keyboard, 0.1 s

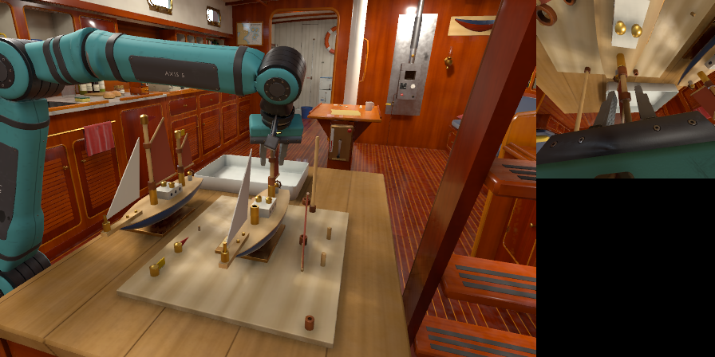R 13 217 719, -5 87 49, -99 0 -11, 32. Base. Camera 1224, 1 35 94, 100 -2 0

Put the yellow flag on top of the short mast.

> r9 s5
